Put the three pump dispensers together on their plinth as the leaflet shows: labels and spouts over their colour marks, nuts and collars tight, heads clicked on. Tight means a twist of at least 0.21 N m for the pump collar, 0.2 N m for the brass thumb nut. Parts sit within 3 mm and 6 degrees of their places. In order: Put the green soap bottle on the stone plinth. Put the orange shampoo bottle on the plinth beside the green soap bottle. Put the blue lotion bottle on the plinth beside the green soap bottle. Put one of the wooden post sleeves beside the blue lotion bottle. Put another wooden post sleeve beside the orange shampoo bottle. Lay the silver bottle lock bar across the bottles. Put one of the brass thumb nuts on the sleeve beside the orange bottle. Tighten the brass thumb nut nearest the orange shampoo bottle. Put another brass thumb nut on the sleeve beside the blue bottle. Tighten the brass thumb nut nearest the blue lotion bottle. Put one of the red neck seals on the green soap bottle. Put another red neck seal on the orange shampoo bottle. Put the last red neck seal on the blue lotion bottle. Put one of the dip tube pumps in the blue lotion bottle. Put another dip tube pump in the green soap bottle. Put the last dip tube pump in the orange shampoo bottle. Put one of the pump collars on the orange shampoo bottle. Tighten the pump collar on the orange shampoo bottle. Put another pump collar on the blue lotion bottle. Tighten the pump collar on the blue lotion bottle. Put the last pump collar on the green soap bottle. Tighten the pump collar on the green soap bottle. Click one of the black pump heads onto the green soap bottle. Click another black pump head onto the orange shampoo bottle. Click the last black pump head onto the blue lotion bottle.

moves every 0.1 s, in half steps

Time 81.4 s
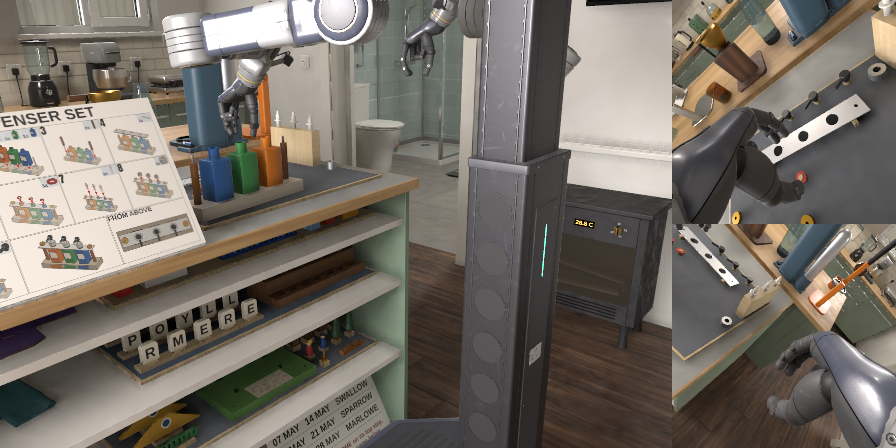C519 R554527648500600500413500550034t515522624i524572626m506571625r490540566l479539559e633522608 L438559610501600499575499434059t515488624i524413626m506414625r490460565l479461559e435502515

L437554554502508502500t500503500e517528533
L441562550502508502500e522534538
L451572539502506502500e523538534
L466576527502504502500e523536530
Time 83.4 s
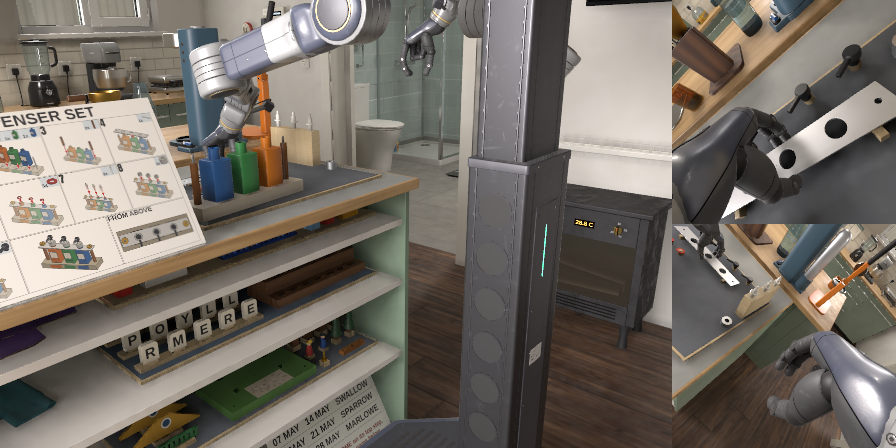C519 R554527648500600500413500550034t515522624i524572626m506571625r490540566l479539559e633522608 L424586622500600500571500430043t515481624i523423625m506423625r490460563l479461557e443516525

Lt502479495i499511498m500512497r500500497l501499498
Lt502479495l501499498
Lr500500497l501499498
Lr500499497l500500498
L502494496
L502484496r500499497l500500498
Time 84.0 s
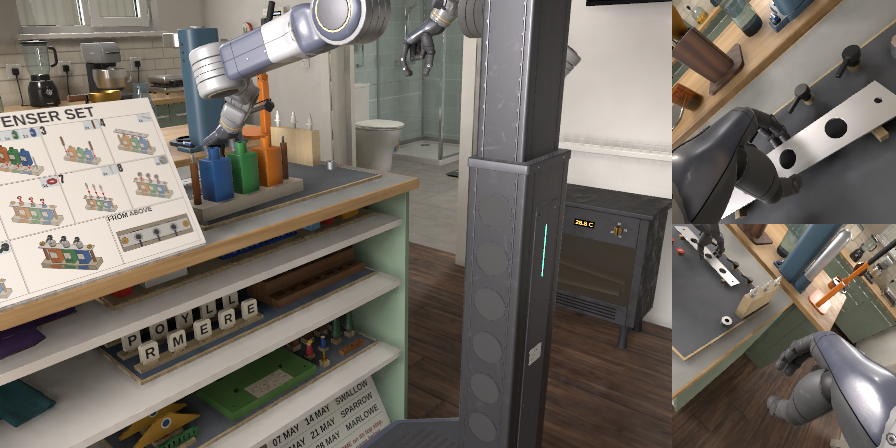C519 R554527648500600500413500550034t515522624i524572626m506571625r490540566l479539559e633522608 L424586622500600500571500430043t515481624i523423625m507423625r490459559l479460554e443516525

L501468492
L507448473e478472476
L515432450500498500500r500499499l500499499e468466455
L522430432e466470439
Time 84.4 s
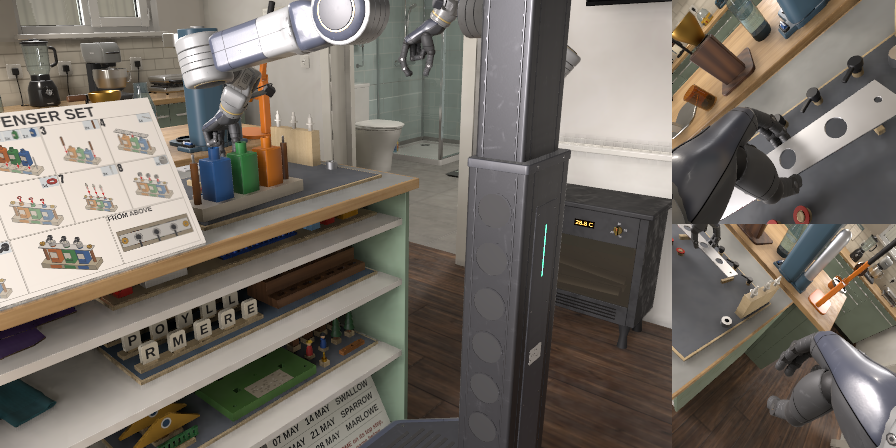C519 R554527648500600500413500550034t515522624i524572626m506571625r490540566l479539559e633522608 L427574615500600500572500430043t516481624i523423625m507423625r490459557l478459552e439511519

L525436423500498498500e469474433
L526442417r499499499l500499499e473474430
L528446415498498498500e479478432
L530450413498496500500e483476431
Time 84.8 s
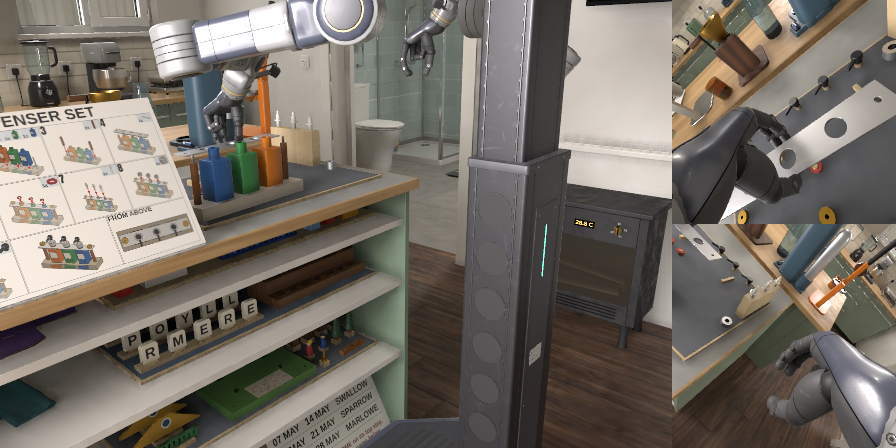C519 R554527648500600500413500550034t515522624i524572626m506571625r490540566l479539559e633522608 L432562597500600500573500432043t515481624i523423625m507423625r490458556l478458551e432506504

L530454411e487478427
L529456409500498498500e493480428
L531458409500496498500e497480430
L531462407e501480426
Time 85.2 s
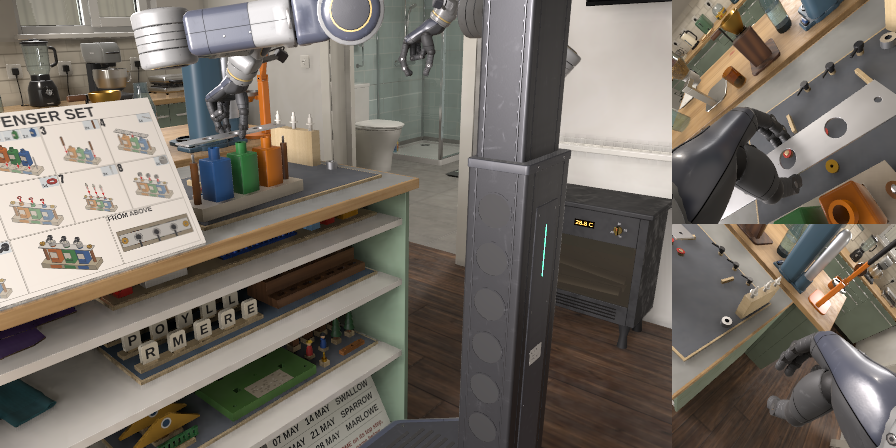C519 R554527648500600500413500550034t515522624i524572626m506571625r490540566l479539559e633522608 L439553578500600501575501434043t516481624i523423625m507423625r490458556l478458551e431501487

L531470407498498500500e507488427
L530484413e511496431
L527498423498498498500e512498435
L517514450e510506459
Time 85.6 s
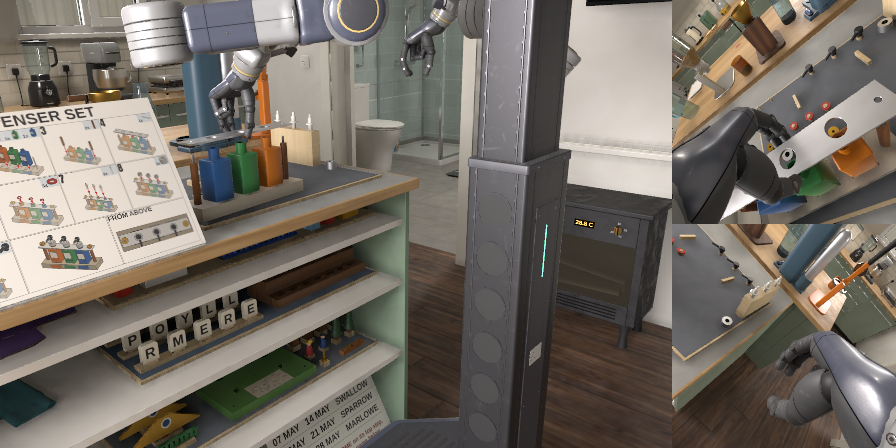C519 R554527647500600500413500550034t515522624i524572626m506571625r490540566l479539559e633522608 L445551561500600500576500435043t516481624i523423625m507423625r490458556l478458551e433500472

L508522479e504512482
L501516494e501506494
hold
hold
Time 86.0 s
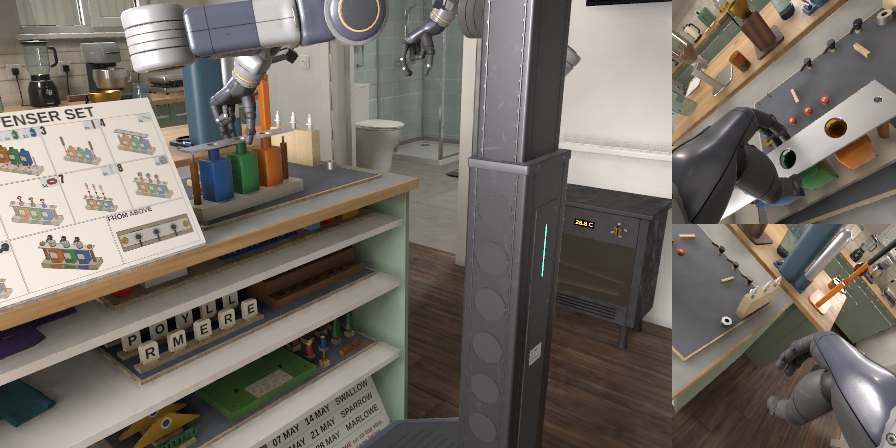C519 R554527648500600500413500550034t515522624i524572626m506571625r490540566l479539559e633522608 L445554560500600500576499434043t516481624i523423625m507423625r490458556l478458551e434501469

hold
L504498498500498502500
L504500500
L502506500500500502500
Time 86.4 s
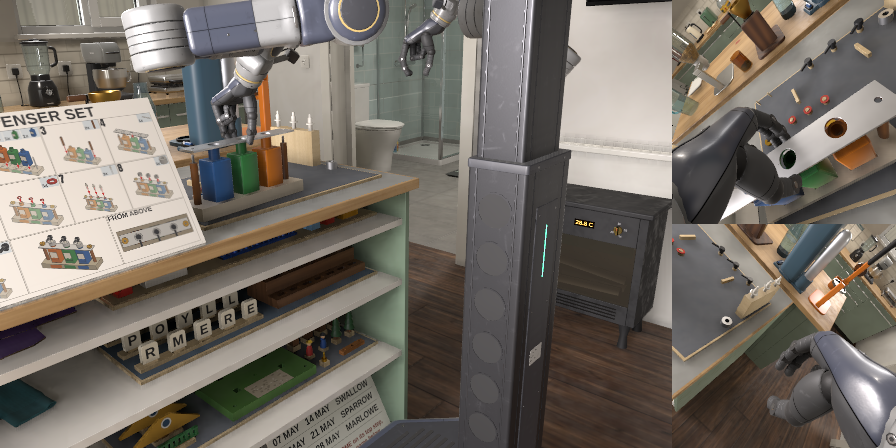C519 R554527648500600500413500550034t515522624i524572626m506571625r490540566l479539559e633522608 L445554560500600500576500435043t516481624i523423625m507423625r490458556l478458551e433501470

L502508498
L502510498
L502510498
L500510498
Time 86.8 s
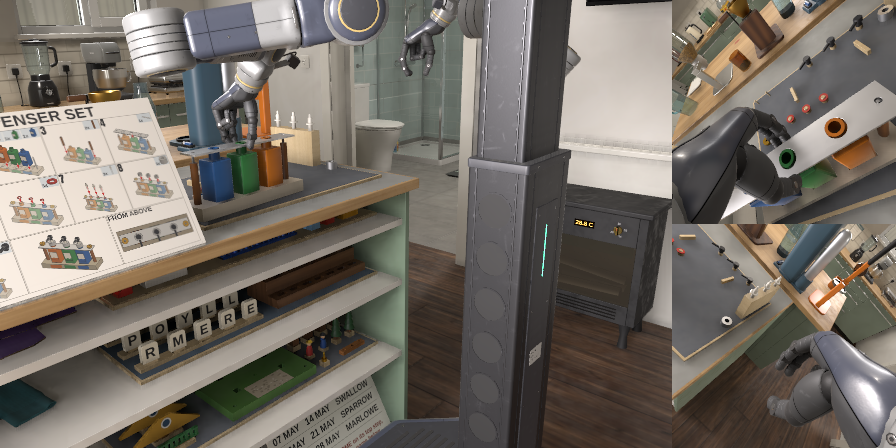C519 R554527648500600500413500550034t515522624i524572626m506571625r490540566l479539559e633522608 L445556560499600500576500435043t516481624i523423625m507423625r490458556l478458551e433503470

L500508498
L502504498
L502500498
hold
hold
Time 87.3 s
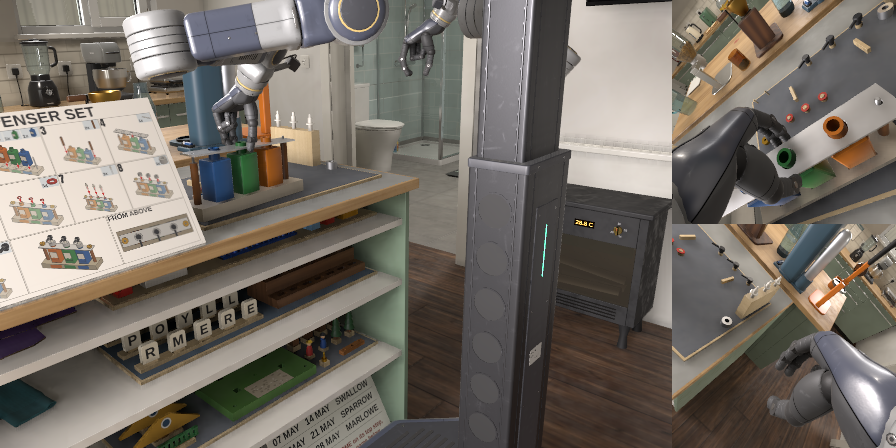C519 R554527648500600500413500550034t515522624i524572626m506571625r490540566l479539559e633522608 L445558560499600500576500435043t515481624i523423625m507423625r490458556l478458551e434504470

L500490498
L500482498
L502480498
L502482498
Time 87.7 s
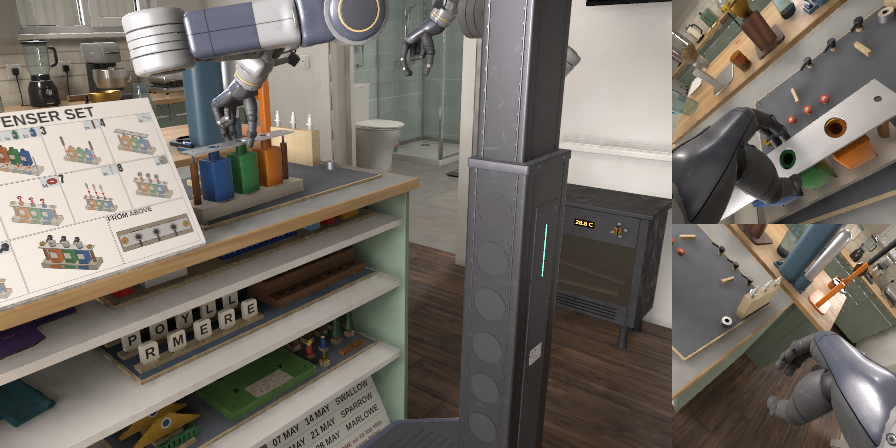C519 R554527648500600500413500550034t515522624i524572626m506571625r490540566l479539559e633522608 L445554560499600500576500435043t516481624i523423625m507423625r490458556l478458551e433503470

L502486498
hold
hold
hold
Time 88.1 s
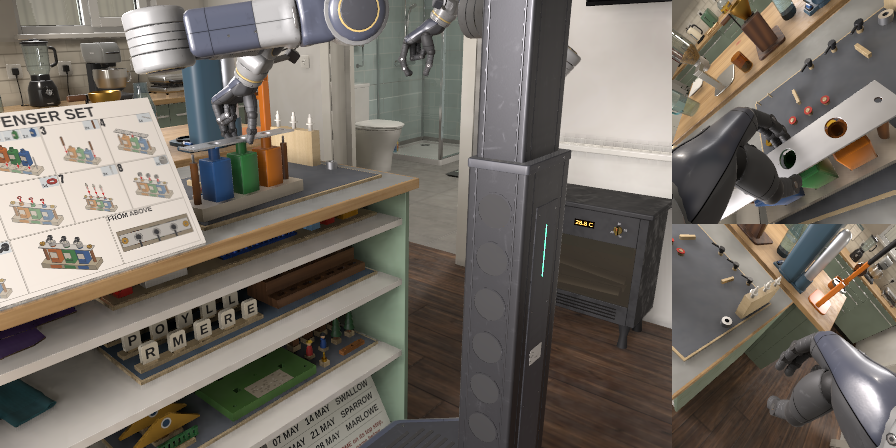C519 R554527648500600500413500550034t515522624i524572626m506571625r490540566l479539559e633522608 L445553560499600500576500435043t516481624i523423625m507423625r490458556l478458551e433502470

hold
hold
L500500500
hold
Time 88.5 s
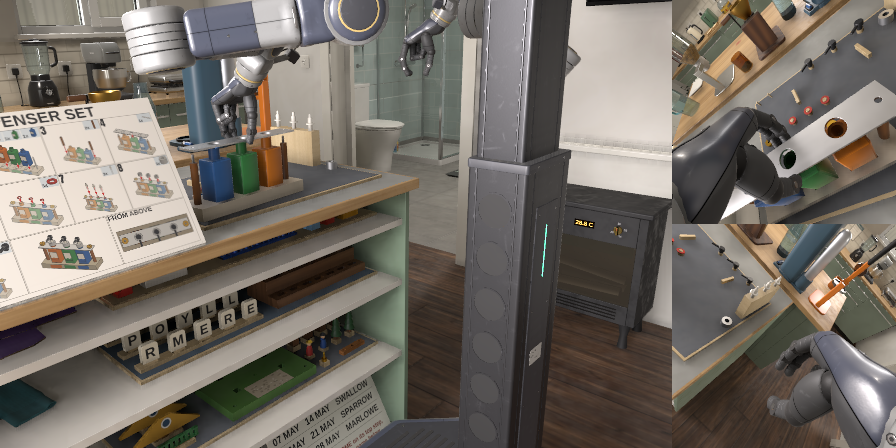C519 R554527648500600500413500550034t515522624i524572626m506571625r490540566l479539559e633522608 L445554560499600500576500435043t516481624i523423625m507423625r490458556l478458551e433502470

hold
hold
L500498496
L500500496500502498500
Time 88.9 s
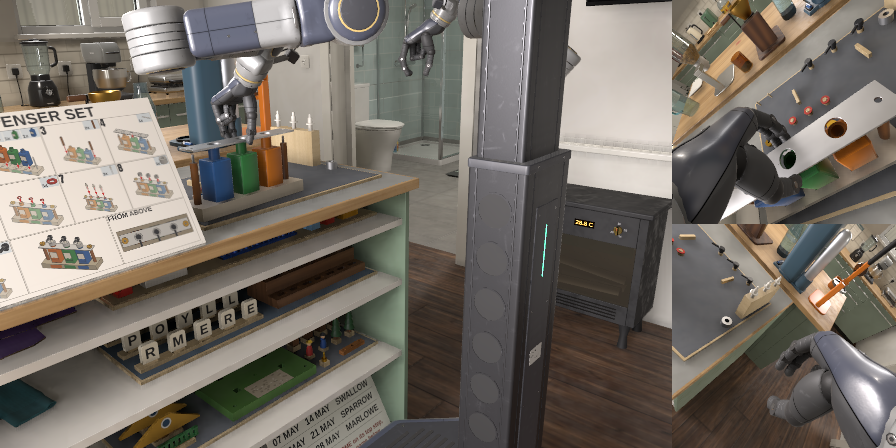C519 R554527648500600500413500550034t515522624i524572626m506571625r490540566l479539559e633522608 L445554560499600500576500435043t516481624i523423625m507423625r490458556l478458551e433502470

L500504496
L500508498
L502510498t500479495i500510499m499512497r500499500
L502510498e500500502
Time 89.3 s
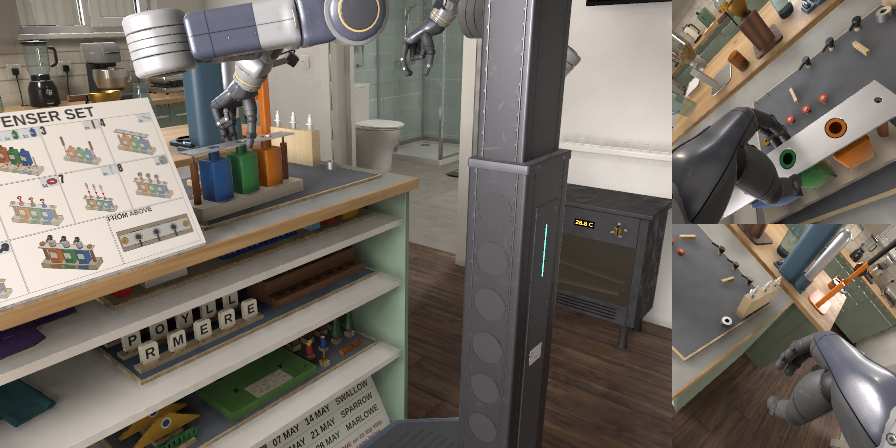C519 R554527648500600500413500550034t515522624i524572626m506571625r490540566l479539559e633522608 L445556560500600499575499434043t515481624i524423625m506423625r490457556l478458551e434503469

L502510498e500500504
L500508498e500502502
hold
L500500496
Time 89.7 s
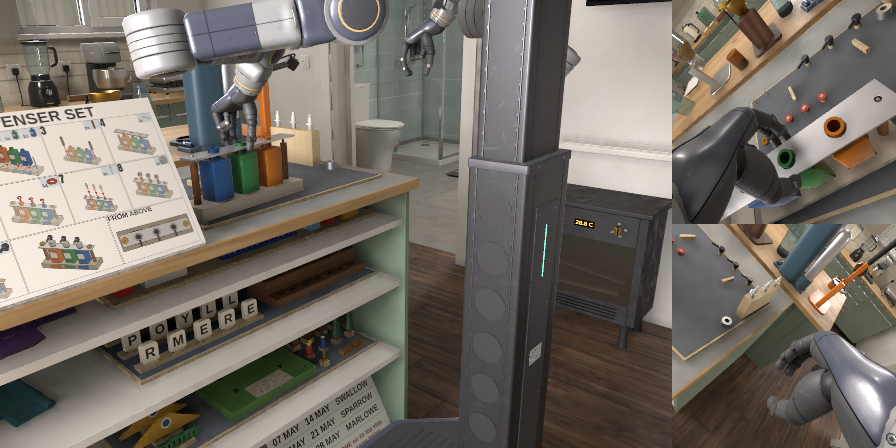C519 R554527648500600500413500550034t515522624i524572626m506571625r490540566l479539559e633522608 L445557560500600499575500434043t515481624i524423626m506423625r490457556l478458551e434503470

hold
hold
L502500500
L504502500500500502500
L502504498
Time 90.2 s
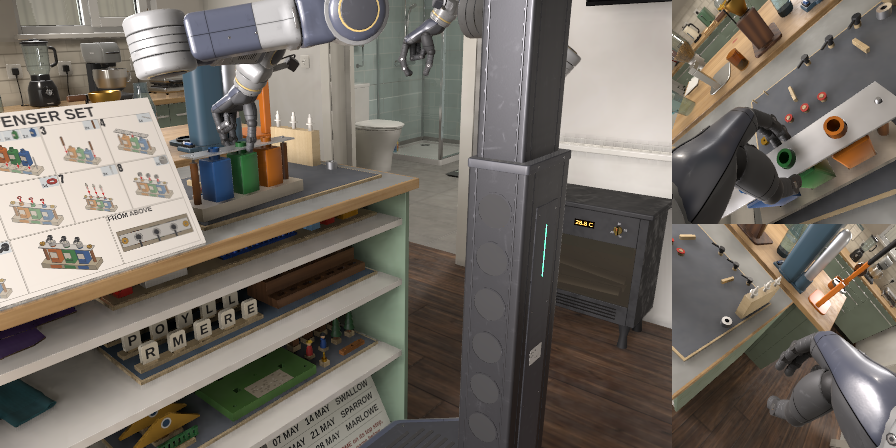C519 R554527648500600500413500550034t515522624i524572626m506571625r490540566l479539559e633522608 L445558560500600499575500434043t515481624i524423626m506423625r490457556l478458551e434504470

L502508498
L502510498
L502508498
L502504498
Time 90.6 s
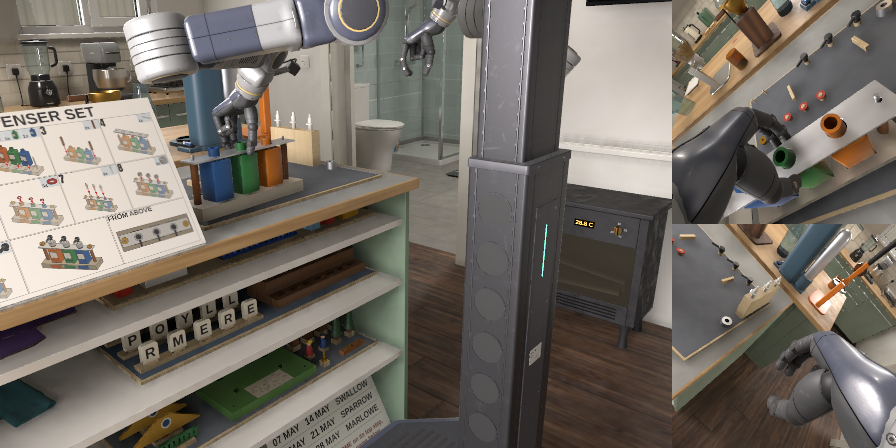C519 R554527648500600500413500550034t515522624i524572626m506571625r490540566l479539559e633522608 L445560560499600500576500434043t515481624i524423626m506423625r490457556l478458551e434505470

Lt502479495
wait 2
Lt501489498i499505499m500506498
Lt499500500i500501500m500501500
L502502498500498500500t500501500i500498500m500498500
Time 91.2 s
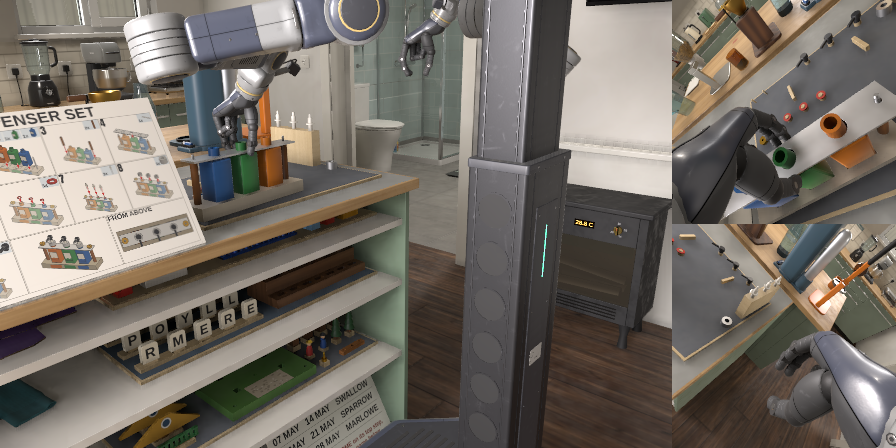C519 R554527648500600500413500550034t515522624i524572626m506571625r490540566l479539559e633522608 L445560560499600500576501434044t515482624i524423625m506423625r490457556l478458551e434505470

L500500498t500503500i500497500m500497500
L502484496t500503500i500496500m500496500
L500464498500502500500t500507500i500494500m500495500r500501502l500501501
L500442502500506500500i500497500m500497500r500503504l501503503e494464497
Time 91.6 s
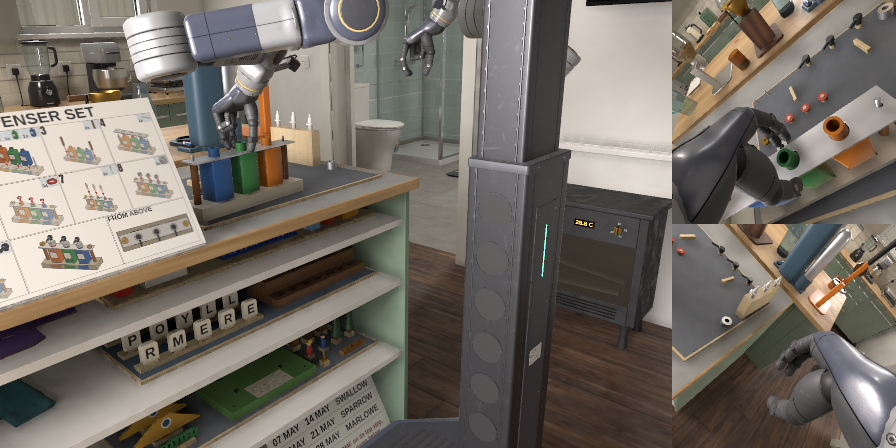C519 R554527648500600500413500550034t515522624i524572626m506571625r490540566l479539559e633522608 L445556560499600500576501435052t515486624i524418626m506418625r490457556l478458551e434504470

L501430508500512500500t500495500i500505500m500505500r500503510l501503509e494456497
L500442516500524500500t500494500i500511500m500507500e500468498
L496464524500534498500i500505500m500505500e502484496
L495484527500536498500t500496500i499505500m500505500e499492492
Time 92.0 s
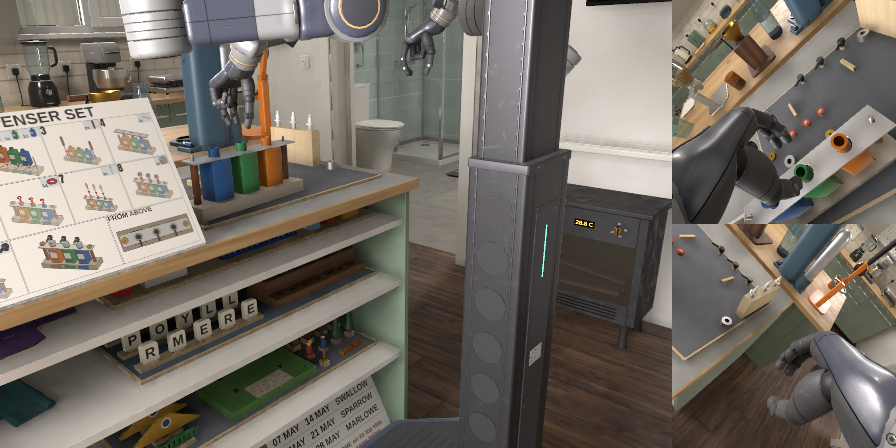C519 R554527648500600500413500550034t515522624i524572626m506571625r490540566l479539559e633522608 L445545564499600499564500423044t515483624i524425626m506423625r490460566l479461559e433497469

L495494529502538500500t500499500i499502500m500501500e500498496
L495500529502538500500t501492499i499506499m500504499r500500499l500500499
L495506527500538500500t500499500i500502500m500501500r500499500l501500500
L497514526500538500500t500491499i500505499m500505499r500500498l500500498
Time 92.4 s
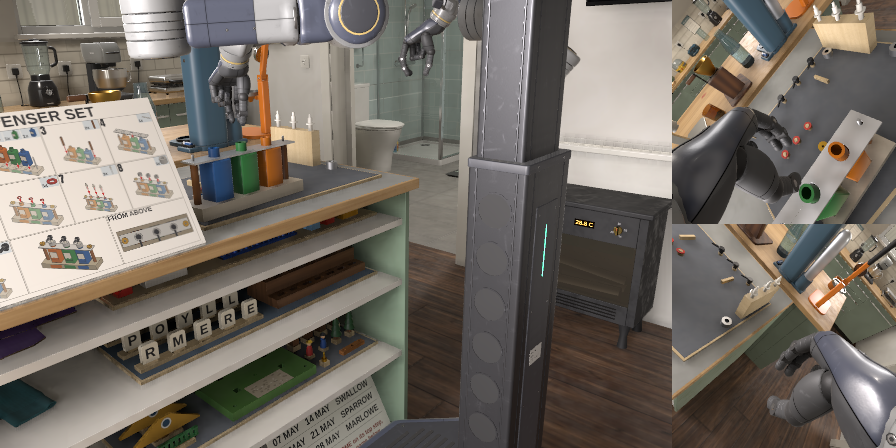C519 R554527648500600500413500550034t515522624i524572626m506571625r490540566l479539559e633522609 L444544570500600500543500410037t515479624i523428625m506426625r490460566l479461559e433497470

L497520528502538500500t499502500i501498500m500501500r500500501l500500501
L497526528502538500500
L497532526500538500500l500500501e498522518
L497540526500538500500e498524524
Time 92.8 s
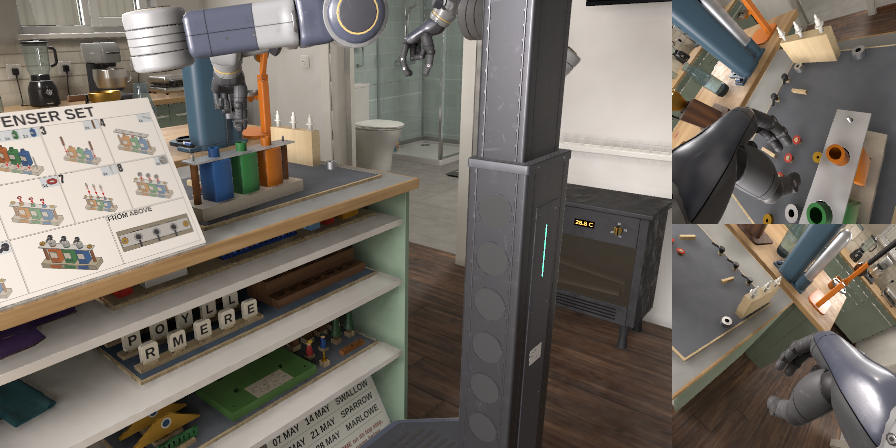C519 R554527648500600500413500550034t515522624i524572626m506571625r490540566l479539559e633522609 L443550577500600500511500401037t515479624i524427625m506428625r490460566l478461560e432502473

L497550526500538500500e499532530
L497566526500538500500e501544534
L497578526502536500500e505552536
L498592520502530500500e511558531
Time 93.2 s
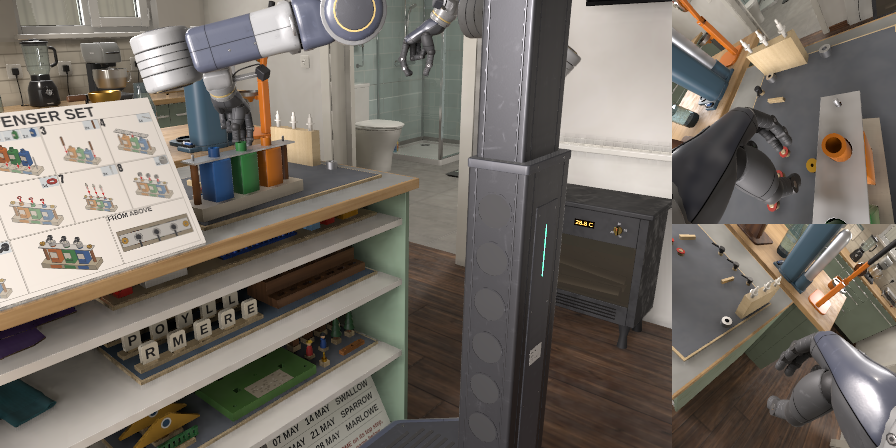C519 R554527648500600500413500550034t515522624i524572626m506571625r490540566l479539559e633522608 L442564583500600500483500401037t514480624i524427625m506428625r490460566l478461560e433511480

L499596512502520500500e514558525
L500574504500510502500
L500548498
L500522496
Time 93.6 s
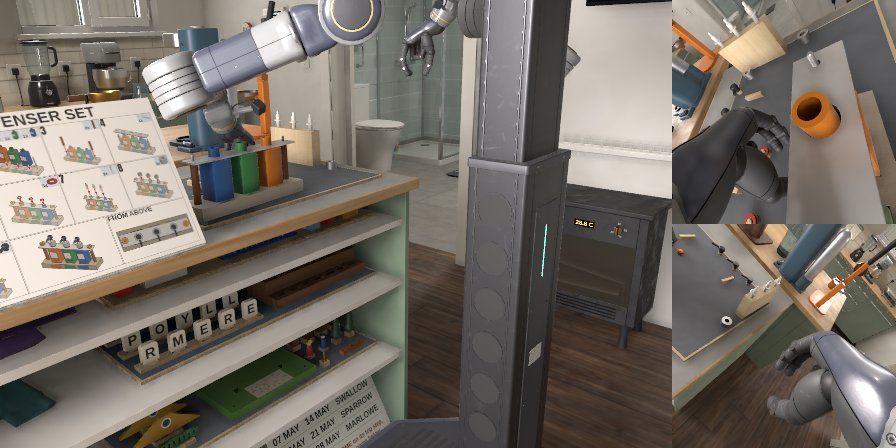C519 R554527648500600500413500550034t515522624i524572626m506571625r490540566l479539559e633522608 L441581585500600499474500403037t514480624i524427625m506428625r490460566l478461560e435520484

hold
hold
L500508498t501498500i500502500m500501500
L500520498502500498500t501496500i499501500r500500499l501500499
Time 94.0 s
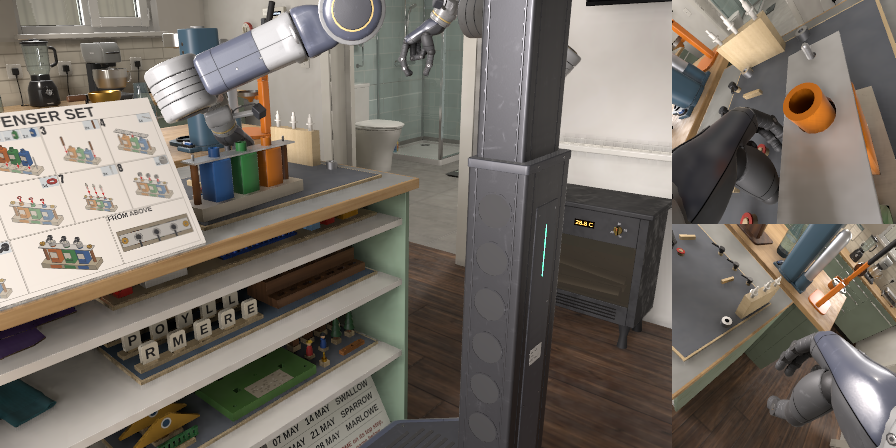C519 R554527648500600500413500550034t515522624i524572626m506571625r490540566l479539559e633522608 L441583585500600500474500403037t515479624i524427625m506428625r490460566l478461560e436521484

L502526498t500497500i500502500m500502500r500500499l501500500
L502522498t500498500m500501500
L502512498t500494499i500503500m500503500r500500499l500500499
Lt500501500i500499500m500499500r500500501l500499500
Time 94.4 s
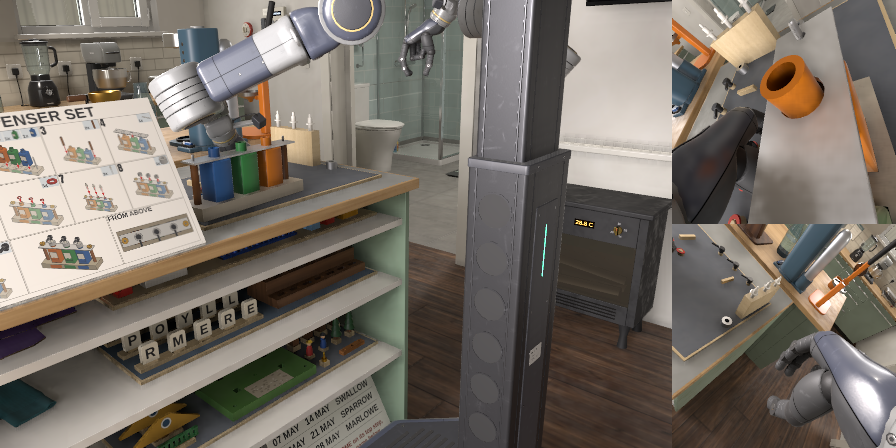C519 R554527648500600500413500550034t515522624i524572626m506571625r490540566l479539559e633522608 L441587585501600500474501403031t515475624i524429625m506430625r490460565l479461559e437524484

Lt500496500i499502500m500502500r500500499l500500499
Lt500500501i500502501m500502501r500500501l500500501
Lt500497501i500504501m500504501
Lt500497500i500505500m500504500
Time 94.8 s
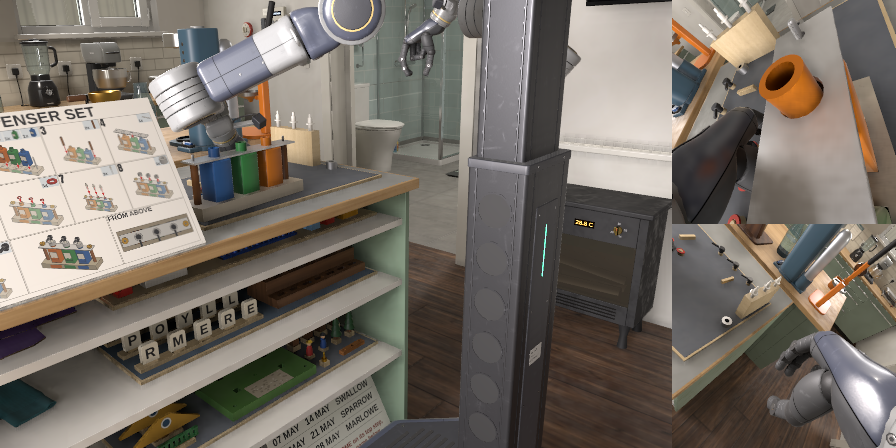C519 R554527648500600500413500550034t515522624i524572626m506571625r490540566l479539559e633522608 L441587585501600500474501403026t515473624i524432626m506433626r490460566l479461560e437524484

Lt500496500i500507500m500505500
Lt500495500i500507500m500506500
Lt500501500i500501500
L500500498t500497499i500503499m500501499
Lt501491497i499505498m500502498r500500498l500500498
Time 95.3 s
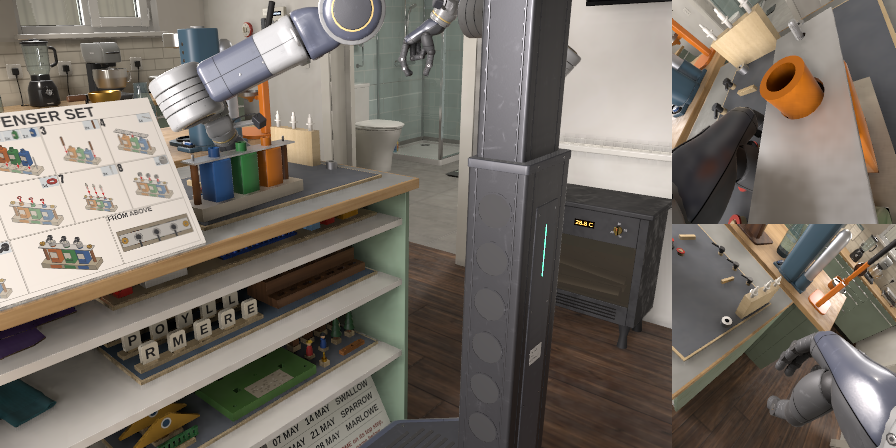C519 R554527648500600500413500550034t515522624i524572626m506571625r490540566l479539559e633522608 L441587585501600500474501403021t515473625i524437626m506437626r490460566l479461560e437524484

Lt501488497i499506498m500503498r500500497l501500497
hold
Lm500504498r500500497l501499497
Li499506498r500500497
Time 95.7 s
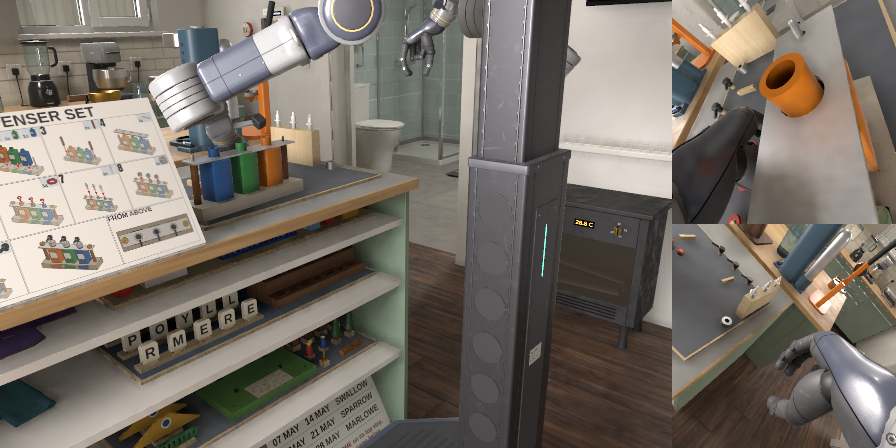C519 R554527648500600500413500550034t515522624i524572626m506571625r490540566l479539559e633522608 L441587585501600500474501403019t515470624i524437626m506437625r490460563l479461557e437524484

Lt501489497l500500498
Lm500504499r500500497l500500498
Ll500500498
L502496498t501488497i499507498r500499497l500499498
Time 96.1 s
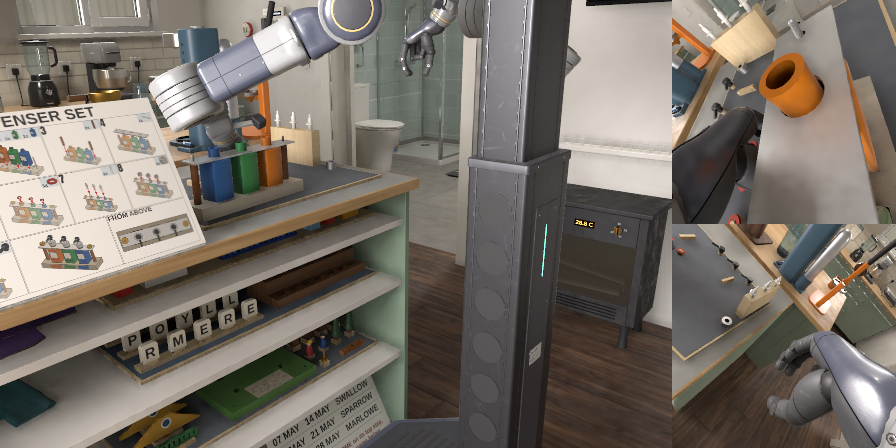C519 R554527648500600500413500550034t515522624i524572626m506571625r490540566l479539559e633522608 L441587585501600500474501403019t515470624i524437625m506437625r490460560l479460554e437524484

L502482498m500505498l500499498
L500464498r500499498l500499498e490476499
L504436498500496500500r500499498
L512414497500492500500t501487496l500499499
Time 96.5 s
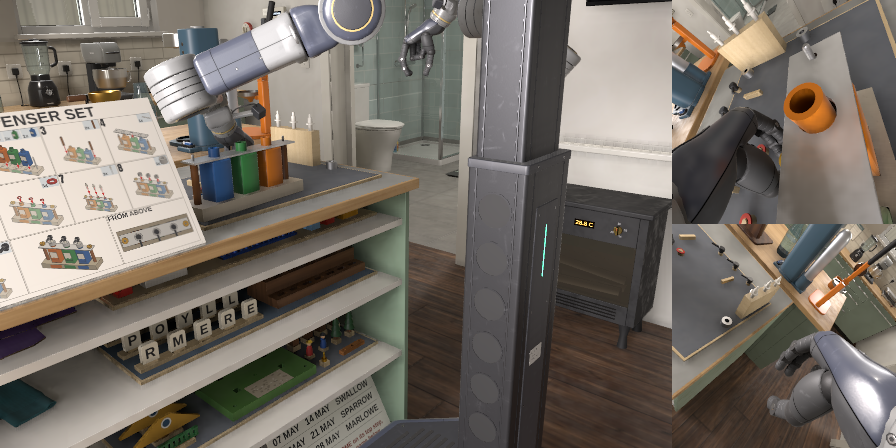C519 R554527648500600500413500550034t515522624i524572626m506571625r490540566l479539559e633522608 L442580585501600500475501403018t515470624i524437625m506437625r490459557l478459552e435520483

L520402496500484500500i499508498r500499499e483444492
L530402497500476500500t501486496m500506498r499498499e483438496
L538412498500470500500e486442499
L544428498500466498500
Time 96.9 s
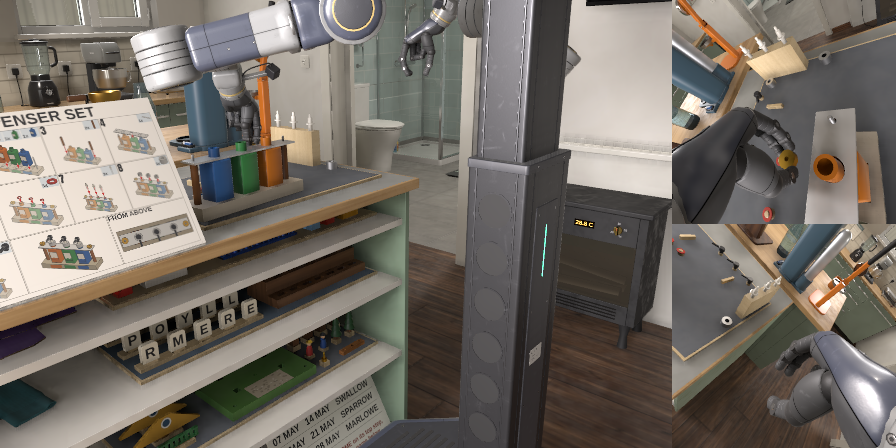C519 R554527648500600500413500550034t515522624i524572626m506571625r490540566l479539559e633522608 L448559585500600501491501400018t515470624i525437626m506437625r490457556l478458551e432507482

L546444498500464498500
L546456500500462500500
L546468498500462500500
L546480498500464498500
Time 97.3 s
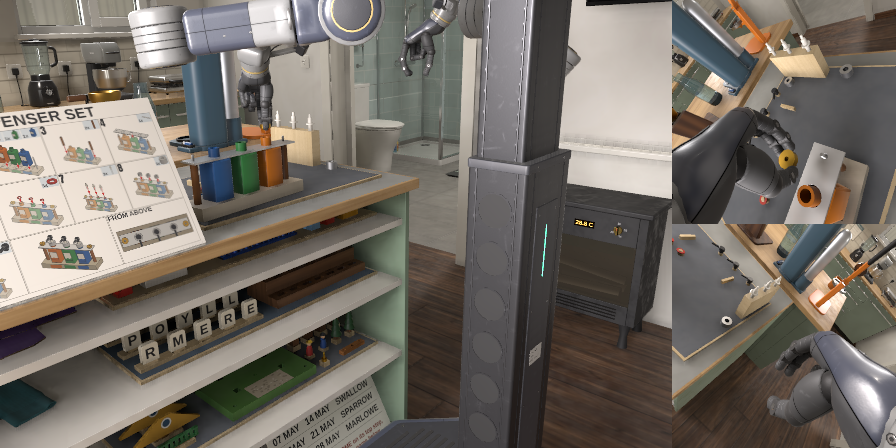C519 R554527648500600500413500550034t515522624i524572626m506571625r490540566l479539559e633522608 L458549585500600501519501402018t515470624i525437626m507437625r490457556l478458551e431501486

L544494498500464498500
L540504498500466498500e501498548
L528518497502476498500e503504536
L514526497502488500500
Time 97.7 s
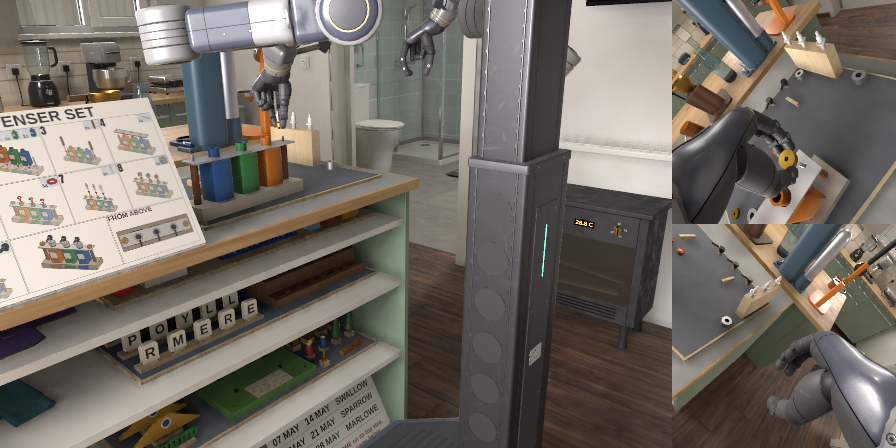C519 R554527648500600500413500550034t515522624i524572626m506571625r490540566l479539559e633522608 L466550585501600502541501409018t515470624i525437626m507437625r490457556l478458551e431500494

L506518497
Lt502486496
hold
hold
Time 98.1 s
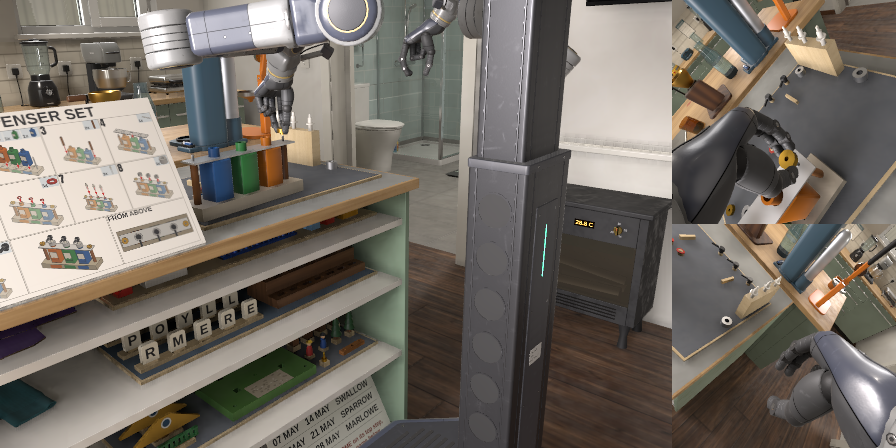C519 R554527648500600500413500550034t515522624i524572626m506571625r490540566l479539559e633522608 L466553585501600502543501410018t515470624i525437626m507437625r490457556l478458551e431502495

L499500494
L499500494502500500500
L501502494502496500500
L500504496502490502500
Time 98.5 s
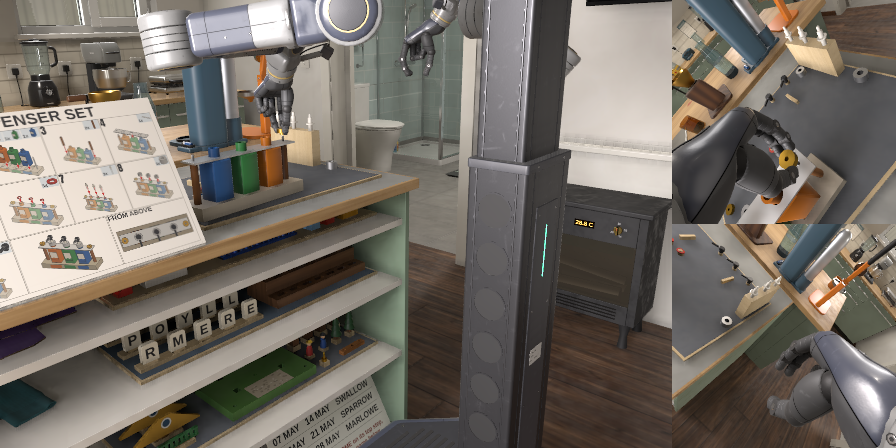C519 R554527648500600500413500550034t515522624i524572626m506571625r490540566l479539559e633522608 L466553585501600503543502410018t515470624i525437626m507437625r490457556l478458551e431503494

L500504498500484500500
L502504498500482500500
L502504498500482500500
L502506498500482500500
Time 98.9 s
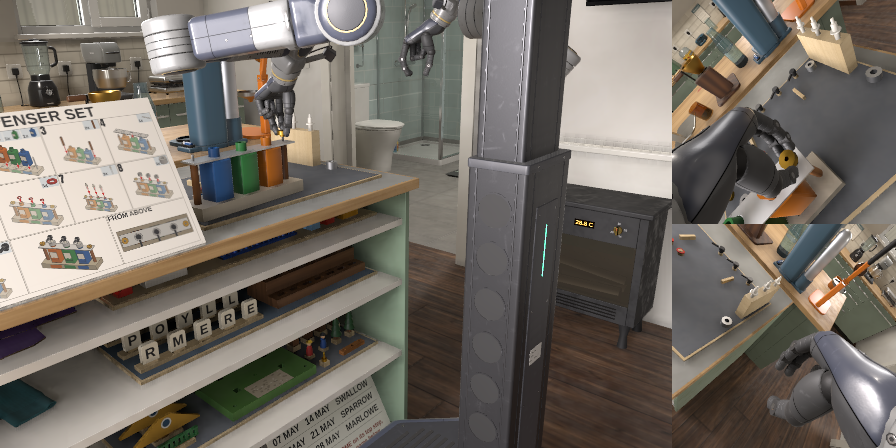C519 R554527648500600500413500550034t515522624i524572626m506571625r490540566l479539559e633522608 L466554585501600503555502416018t515470624i525437626m507437625r490457556l478458551e431504498

L500506498500482500500
L500506498500484502500
L500504496500484502500
L502502498500486500500
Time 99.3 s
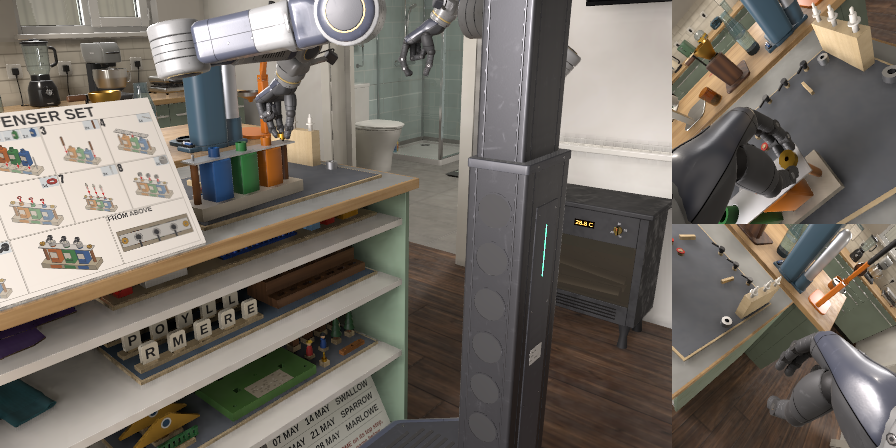C519 R554527648500600500413500550034t515522624i524572626m506571625r490540566l479539559e633522608 L466556585500600503565502424018t516470624i525437626m507437625r490457556l478458551e432506502

L502502498
Lt503486496i498509497
hold
hold
